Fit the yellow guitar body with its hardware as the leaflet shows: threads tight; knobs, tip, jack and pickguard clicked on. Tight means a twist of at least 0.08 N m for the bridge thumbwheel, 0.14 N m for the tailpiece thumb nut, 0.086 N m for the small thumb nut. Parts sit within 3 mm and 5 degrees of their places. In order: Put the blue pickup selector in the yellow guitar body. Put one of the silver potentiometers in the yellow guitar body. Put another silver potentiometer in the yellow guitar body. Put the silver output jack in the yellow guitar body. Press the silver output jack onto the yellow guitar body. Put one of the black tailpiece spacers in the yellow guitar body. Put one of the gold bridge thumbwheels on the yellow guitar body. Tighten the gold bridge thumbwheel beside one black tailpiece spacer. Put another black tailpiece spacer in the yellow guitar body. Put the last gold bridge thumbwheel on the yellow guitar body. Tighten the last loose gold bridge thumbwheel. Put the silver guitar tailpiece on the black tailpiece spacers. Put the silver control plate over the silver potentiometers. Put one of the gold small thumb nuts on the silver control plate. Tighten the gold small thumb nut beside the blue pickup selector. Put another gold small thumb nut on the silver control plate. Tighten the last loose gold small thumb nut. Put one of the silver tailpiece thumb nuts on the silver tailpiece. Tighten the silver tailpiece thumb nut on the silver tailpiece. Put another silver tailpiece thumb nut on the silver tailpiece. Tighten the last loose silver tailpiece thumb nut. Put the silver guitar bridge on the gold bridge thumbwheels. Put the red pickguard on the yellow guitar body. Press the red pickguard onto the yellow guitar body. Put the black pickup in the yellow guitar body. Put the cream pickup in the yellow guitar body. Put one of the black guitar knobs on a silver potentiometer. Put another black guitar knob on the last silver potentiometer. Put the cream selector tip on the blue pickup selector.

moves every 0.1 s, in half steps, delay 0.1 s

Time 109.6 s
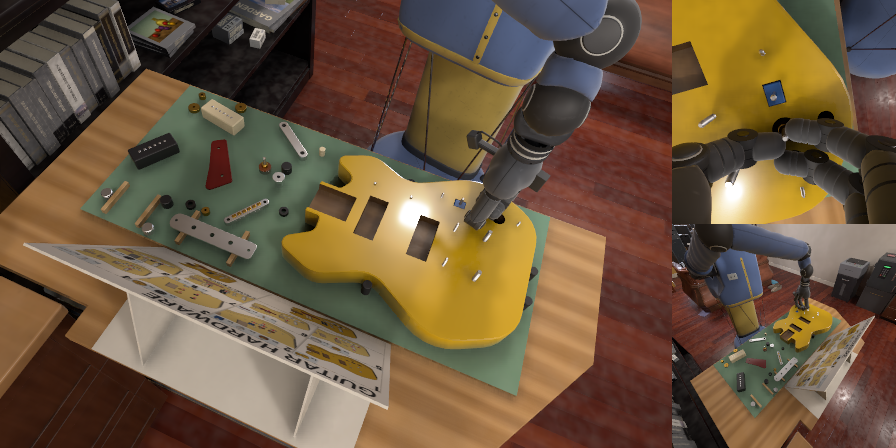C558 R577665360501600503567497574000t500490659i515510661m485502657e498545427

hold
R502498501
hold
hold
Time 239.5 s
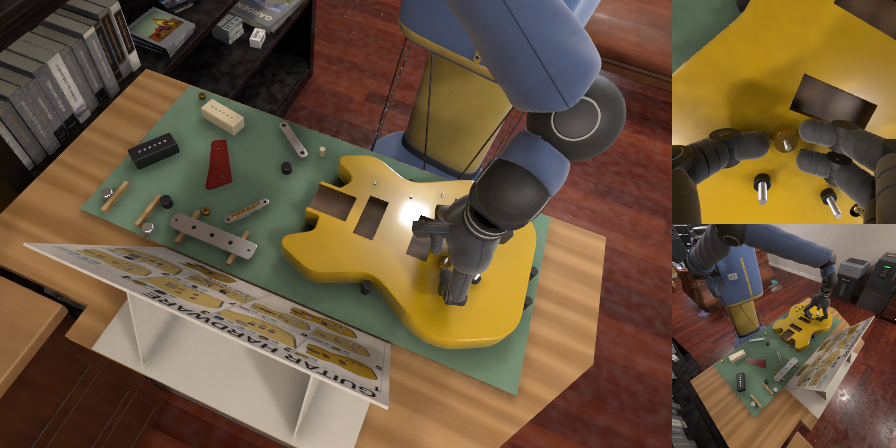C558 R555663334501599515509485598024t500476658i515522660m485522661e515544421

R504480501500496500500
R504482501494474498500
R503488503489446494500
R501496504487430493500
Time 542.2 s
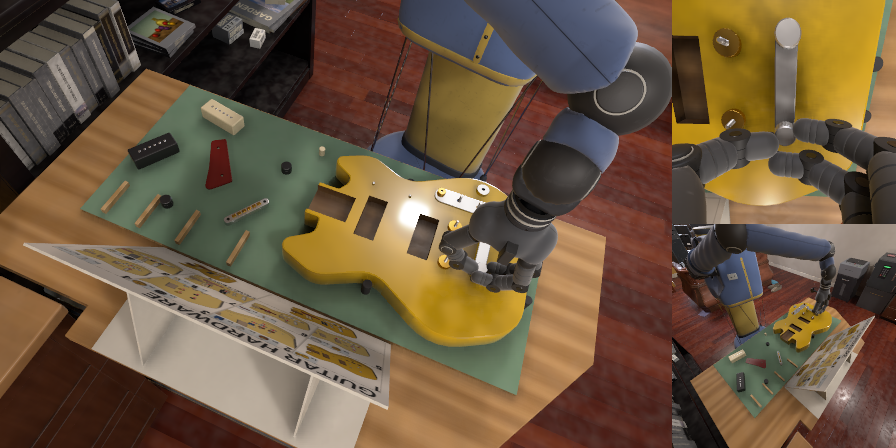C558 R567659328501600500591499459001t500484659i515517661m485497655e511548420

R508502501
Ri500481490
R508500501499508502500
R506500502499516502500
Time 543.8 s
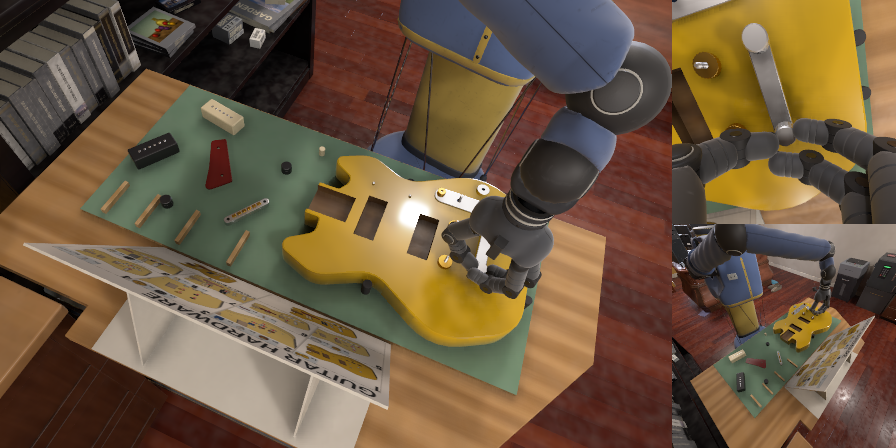C558 R567659328501600500575499434001t500484659i515517661m485497655e510550420

R506502500500508500500e513490500
R506502500500516500500e516482503
hold
R506502500
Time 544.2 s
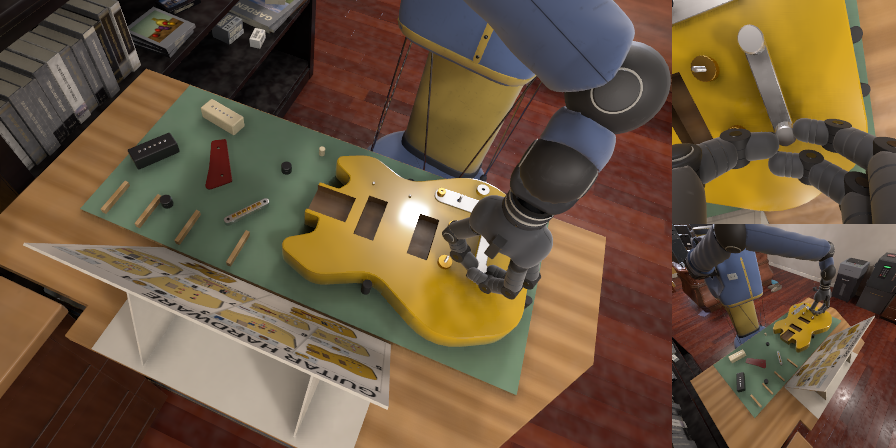C558 R567659328501600500572499431001t500484659i515517661m485497655e511548420

hold
hold
R504502499499512502500
R504502499500520500500
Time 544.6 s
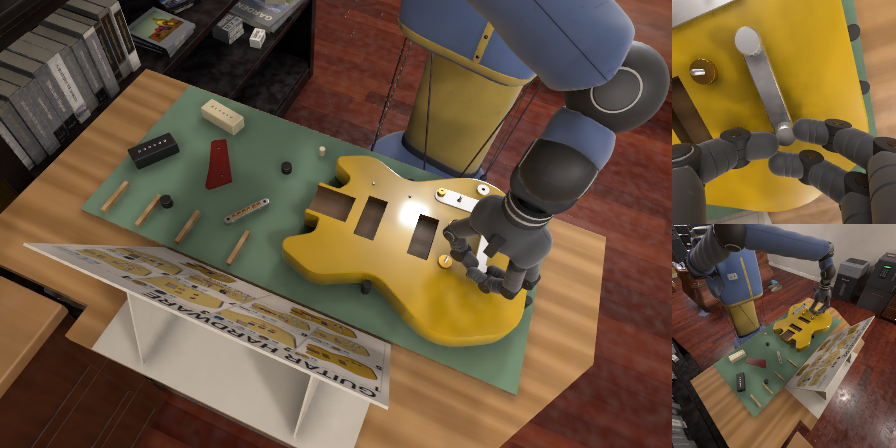C558 R567659328501600500569499428001t500484659i515517661m485497655e511547420

R504502499500514500500
hold
hold
R506502500500508500500
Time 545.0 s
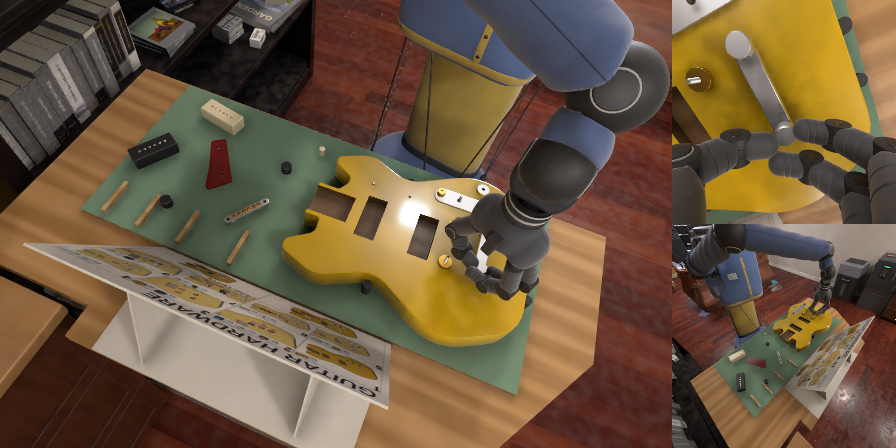C558 R567659328501600500563500422001t500484659i515517661m485497655e510548420

R506502502500514500500
R504500501500512500500
Re507500498
hold
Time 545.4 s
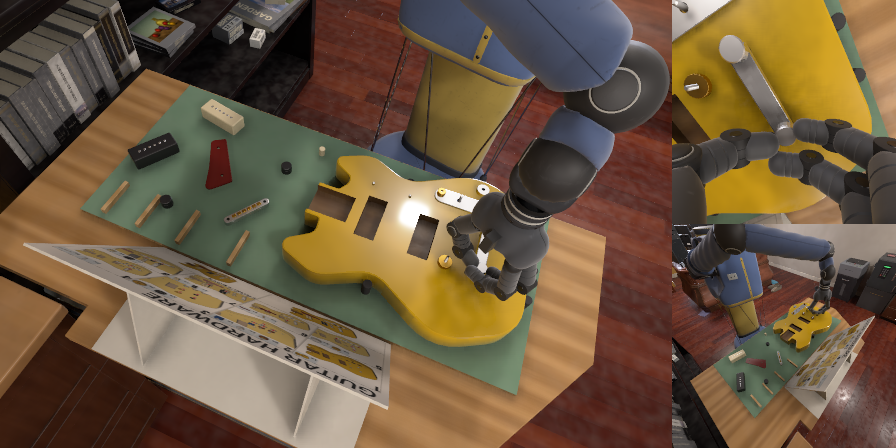C558 R567659328501600500557500418001t500484659i515517662m485497655e509549420

hold
R506502500499508502500
R504504499499514502500t500516491i500481489
R504504499500510500500
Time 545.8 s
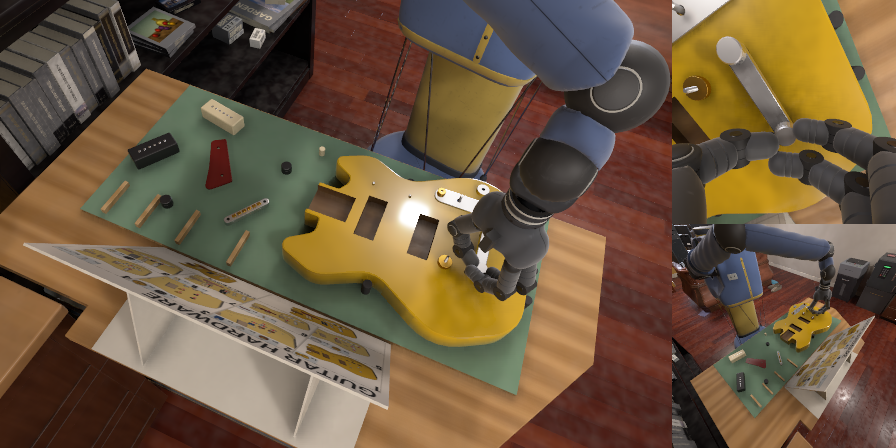C558 R567659328500600500554500416001t500484659i515517662m485497655e510548420

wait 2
R506502500t500508496i500490495m500499499
R506500500t500501500i500499500m500499500
Rt500498500i500501500m500502500
R504498499t500497500i500503500m500503500
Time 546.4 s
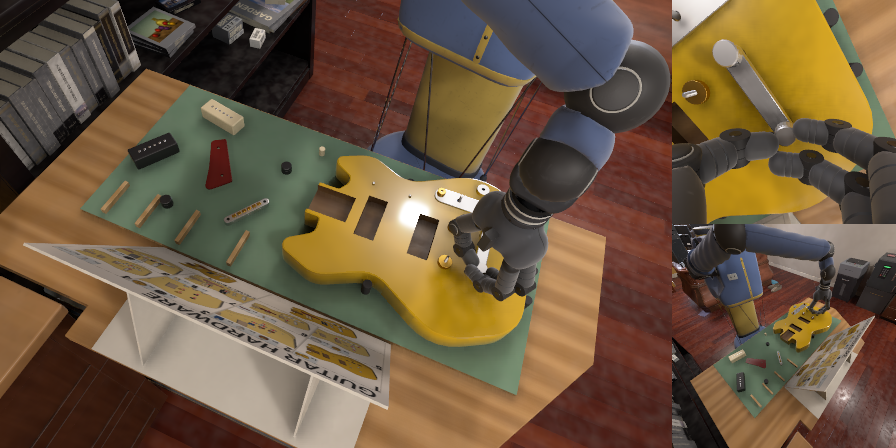C558 R567659328501600500551500414001t500483659i515517662m485498655e510549420

Rt500496500i500504500m500505500
Rt500493500i500508499m500514502
R504494501t500492500i500504499m500518504
R502488501t500496499i500500499m500516504
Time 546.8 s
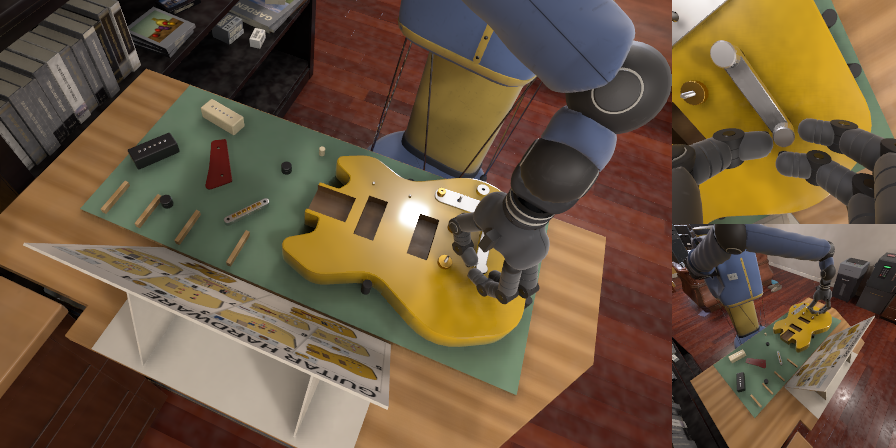C558 R567659328501600500552500414012t500478659i515522661m485504655e510549420

R501482503t500502499e506488502
R499478504500498500500m500505502e508478507
R484476509500484500500e499472515
R462478516500466500500
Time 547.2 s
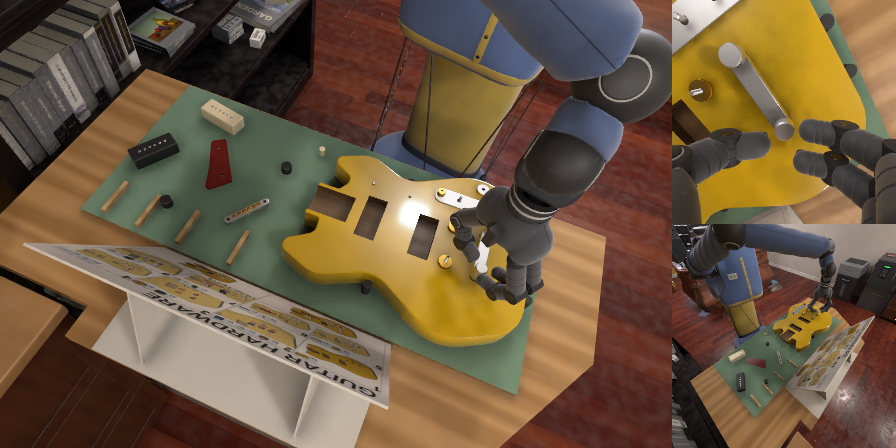C558 R567656328500600500553500415021t500477658i515522661m485520660e511546421

R434480525502440501500
R410488532504422501500
R400494537504412501500e461456544
R399496539504408501500e467454546
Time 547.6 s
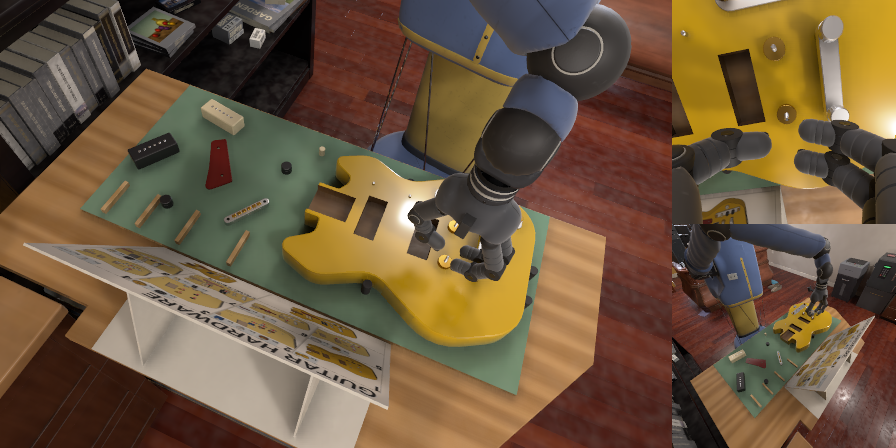C558 R551653334500600501585501448021t500477658i515522661m485520660e505538428

R399496539504408501500e471456545
R400498537504408499500e475460542
R398498536504408499500e480460540
R398496538506408500500
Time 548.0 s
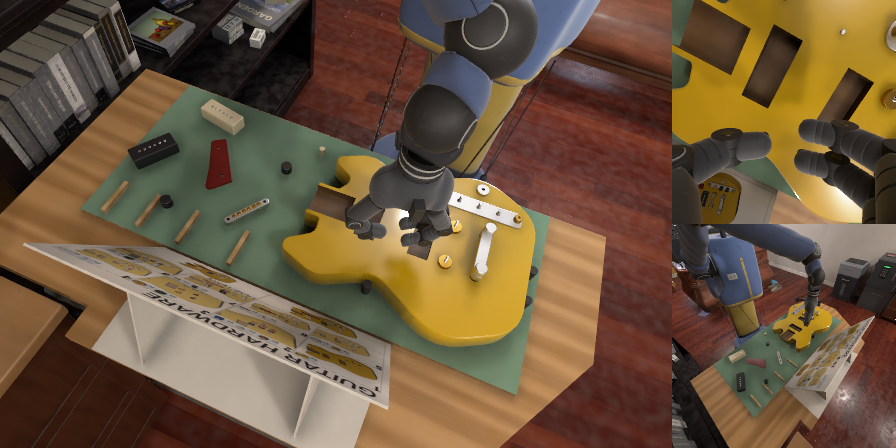C558 R530653342499600503599501514021t500477658i515522661m485521660e498528438

R399496539506408500500
R399498539504406499500
R398498536505408498500e499468532
R400496537507408498500
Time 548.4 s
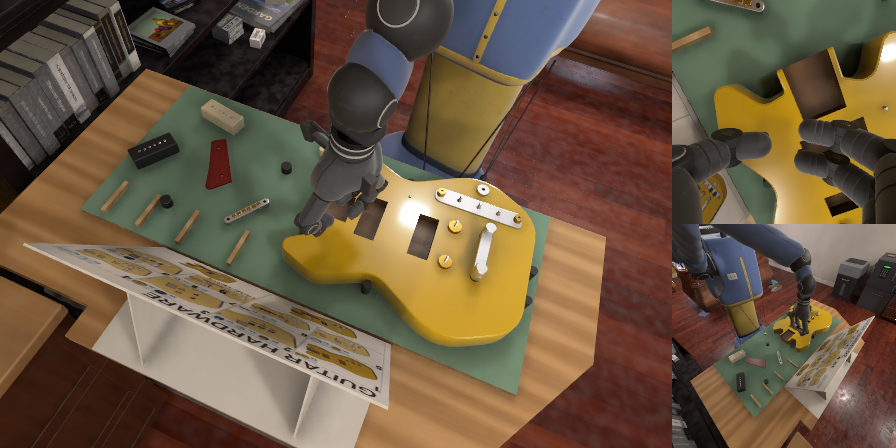C558 R507653350497600505569498573021t500477658i515522661m485521660e494519447

R409496536507414498500
R412496533505420498500e493486519
R417506530505424498500e468508514
R420516529505424498500e447526511
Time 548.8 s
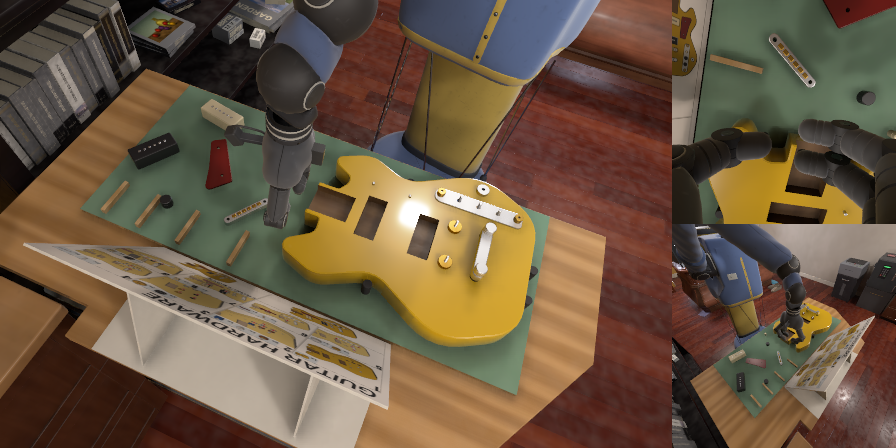C558 R488653357496600507515494599021t500477658i515522661m485521660e495513453

R427532527506422496500e441538505
R444554521508420496500e450548491
R465568515507428498500e457556478
R487562506504456499500e460556480
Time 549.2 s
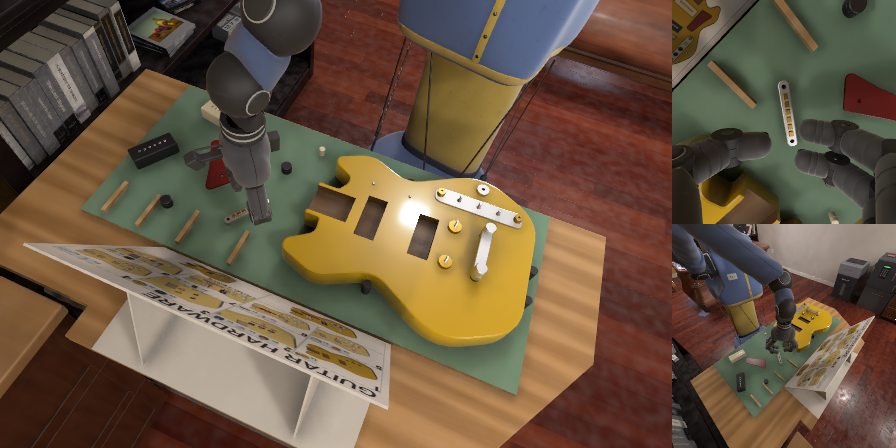C558 R473662362495599509458490590021t500477658i515522661m485521660e483519456

R499542504502482501500e467546486
R504518501e482528491
hold
hold
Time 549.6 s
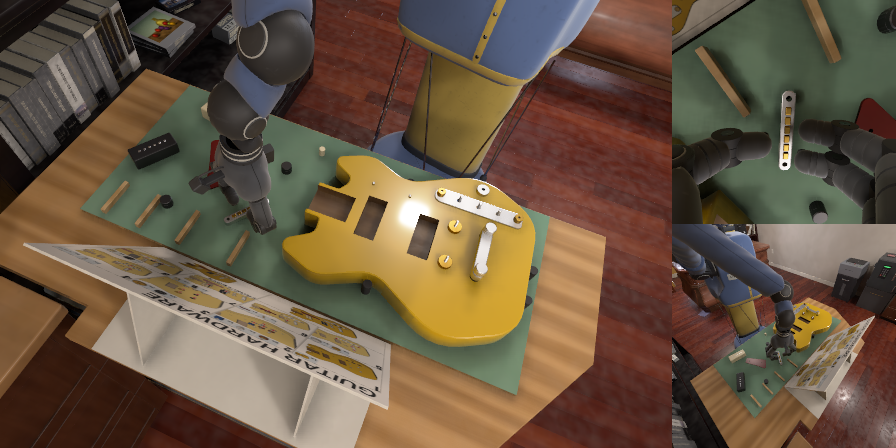C558 R472670362494599510446489584021t500477658i515522661m485521660e477527453

R502498501500500500500
R501502503
R498512506500498500500e477526498
R497520508e465538498
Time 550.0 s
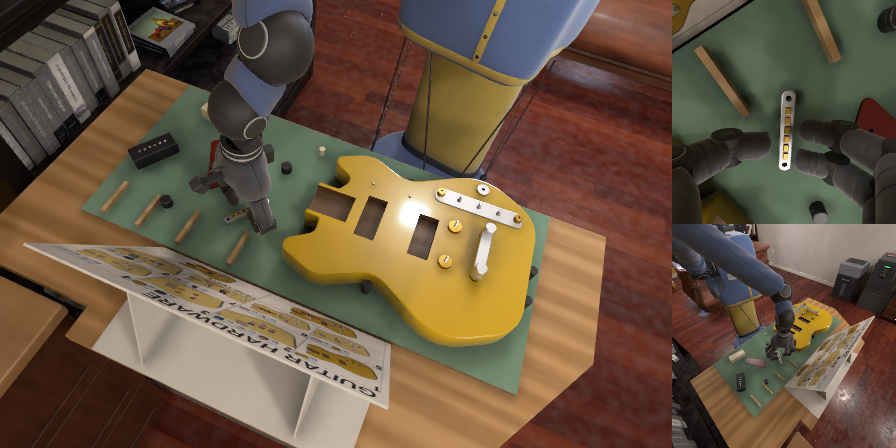C558 R472671363494599510446489584021t500477658i515522661m485521660e477527453

R498526506e466542494
R503522503e477534492
R504510499e490524492
Re498512493
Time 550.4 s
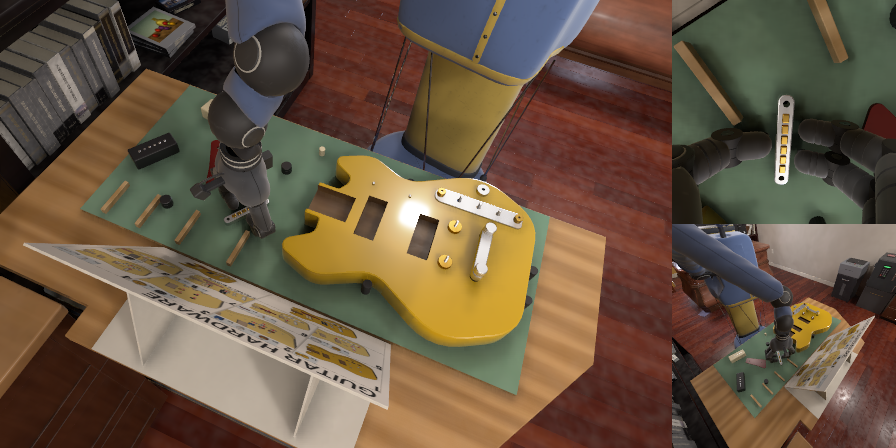C558 R471676363494599509446489583021t500478658i515522661m485521660e471534454

R504498501
Rt500499501
hold
Rt500501501i500498499m500498500
Rt500504501i500494500m500495500e496512494
Re489518494
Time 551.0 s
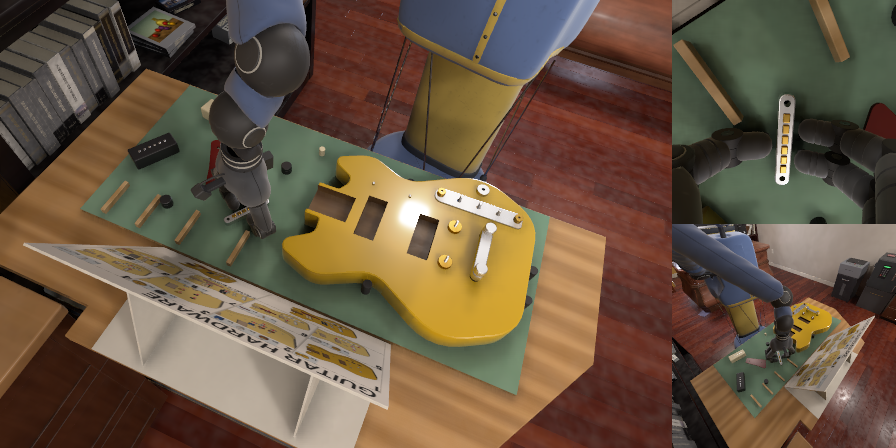C558 R471676363494599509446489583020t500478658i515521660m485520660e470534454

R502500501t500504500i500495500m500495500e486522497
Rt500503500i500494500m500501500e484524497
Rt500503500i500499500m500501500e484524497
Rt500500499i500499499m500498499e485524495
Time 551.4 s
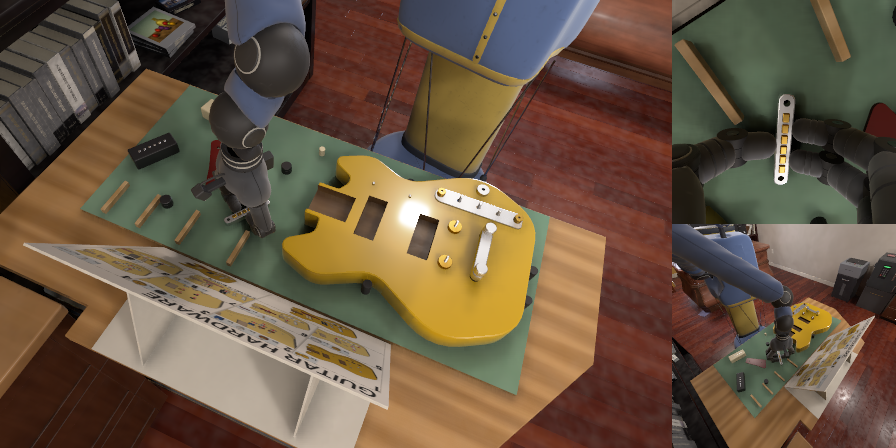C558 R471676363494599509446489583011t500482659i515515661m485516660e468537454

Rt500503497i500496497m500495498e487524495
Rt500505496i500493496m500493497e487524495
Rt500506497i500494497e487524495
Ri500494498m500494498e487524495
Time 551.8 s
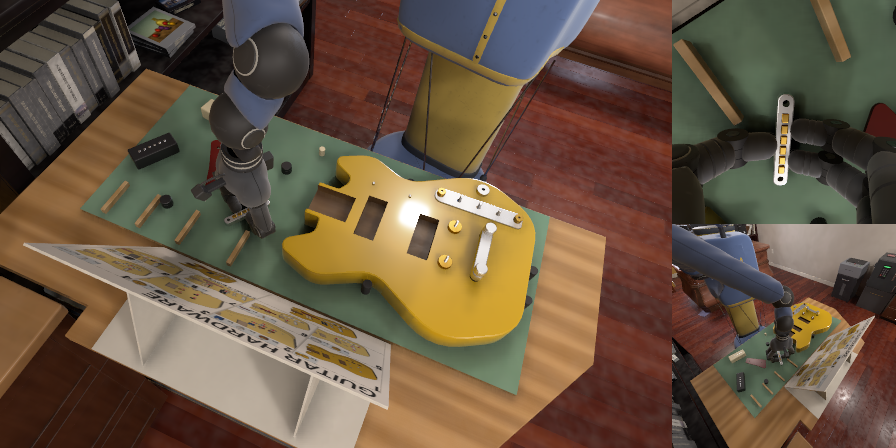C558 R471676363494599509446489583009t500482657i515514660m485514659e464540455

R503496499t500507497e486524497
R502494501e488522498
R502488501e492514497
R504482501
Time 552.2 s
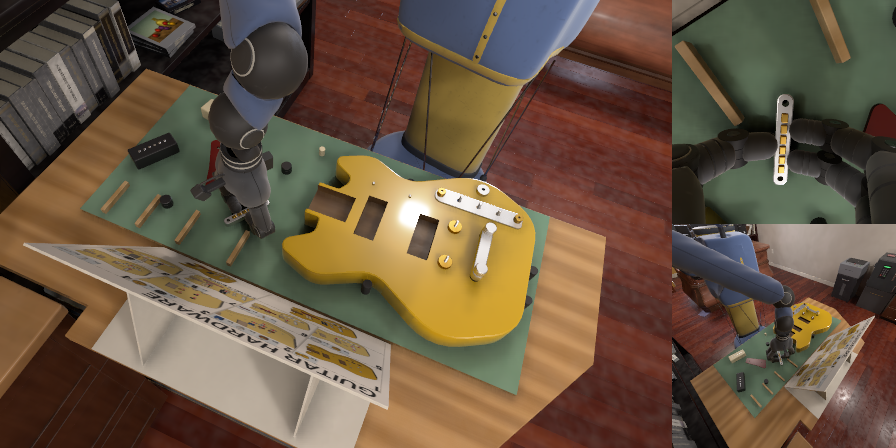C558 R471676363494599509446489583009t500483658i515514660m485514660e461543455

R504474499
R504472501
R502478501
hold
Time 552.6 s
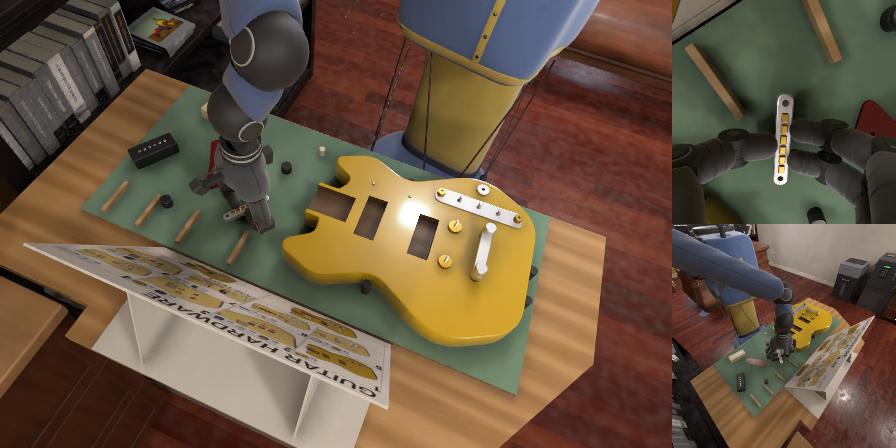C558 R471672363494599509446489583009t500483658i515514660m485514660e461542457

hold
hold
R504496501
hold
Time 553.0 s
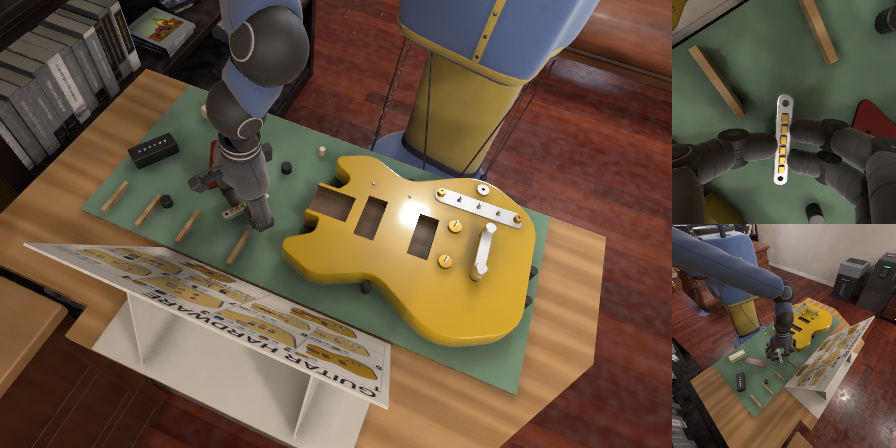C558 R471671363494599509446489583009t500483658i515514660m485514660e462541457

R506494500
hold
hold
hold
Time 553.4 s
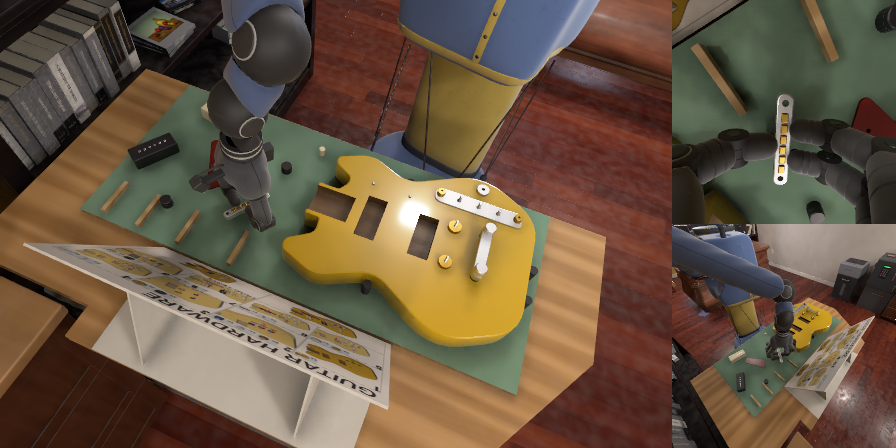C558 R472671363494599509446489583009t500483658i515514660m485514660e462541457

R504470501499502502500
R511442500499512502500
R537422492496542501500
R566422487493572502500
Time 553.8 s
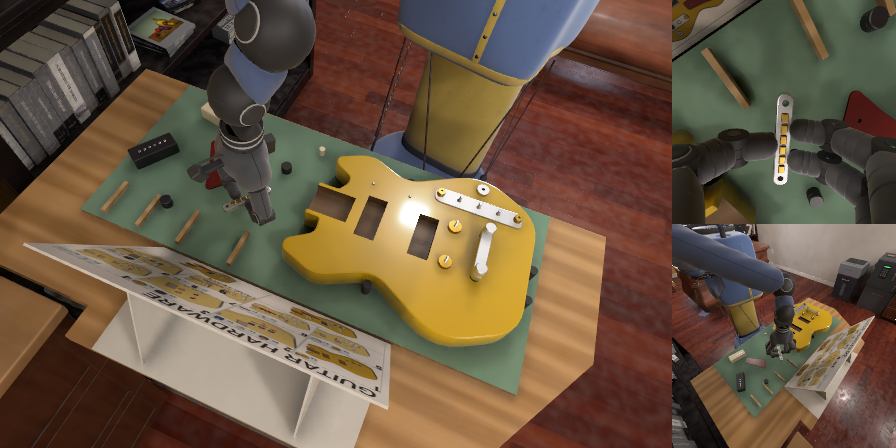C558 R473663363494599509452489587009t500483658i515514660m485514660e463538458

R590446481491584501500e495520490
R603474477492584499500
R606492476494582498500
R610496477494582498500t500507497i500494497m500493497
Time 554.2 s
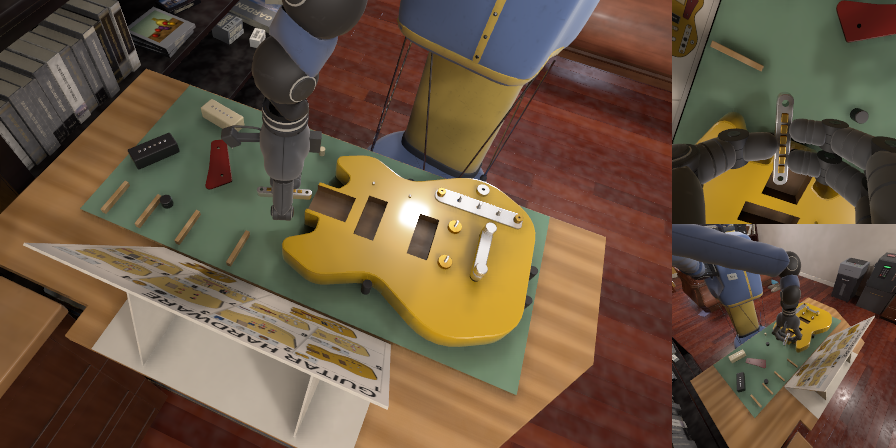C558 R492654359498600505509495599009t500483658i515514660m485514660e462540457

R612498478494584498500
R612500478497584497500e516536459
R610498477498582495500e521534459
R610498477498582493500e521536459
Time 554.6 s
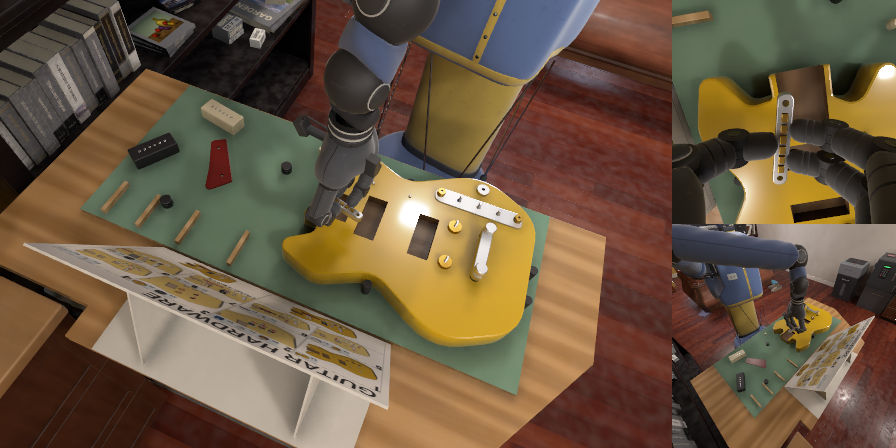C558 R515654354501600502565498576008t500483658i515514660m485513660e465547450

R607498478498582493500e521538459
R610500477498584493500e527540454
R610500477498584493500e531540454
R610500477499584491500e534542452
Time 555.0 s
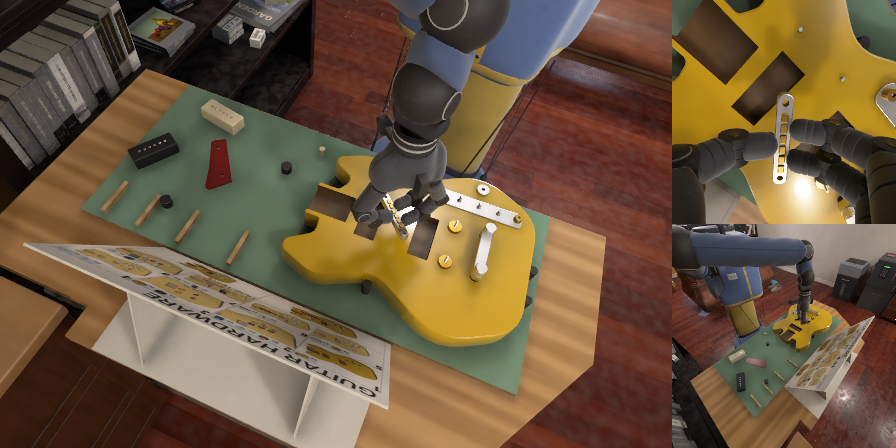C558 R537654349506600498596495526008t500483658i515514660m485513660e471553441

R612502478501584490500e538542452
R596508481501572492500e535532459
R566514487500550494500e528510476
R535512496499530496500e516496491
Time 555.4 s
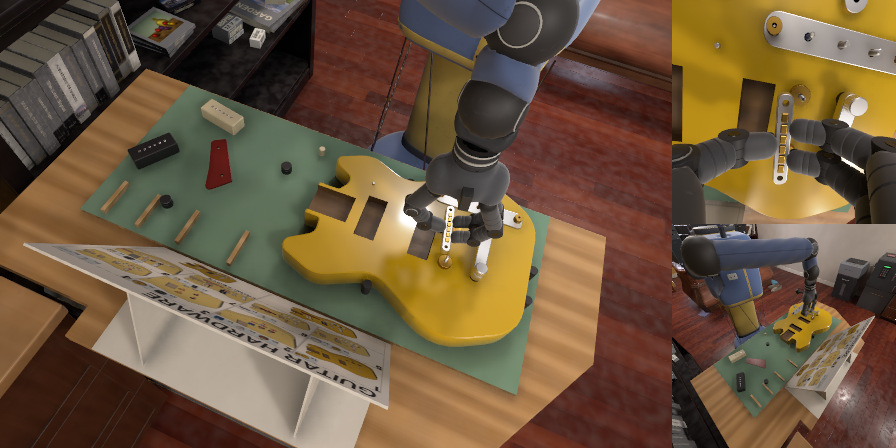C558 R558656344509599495596490472008t500483658i515514660m485513660e479560431

R515506499e505498498
Re498504499
hold
hold
